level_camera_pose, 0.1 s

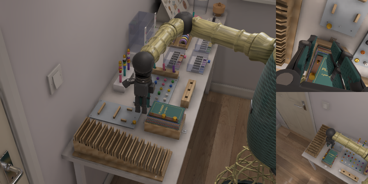R 32 955 1061, 1 100 0, 29 0 96, 33. Base. Camera 1091, 1 64 77, 100 -1 0
R508739515501600500529500596033 B500500500

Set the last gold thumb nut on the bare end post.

R502742517501600500490501600033
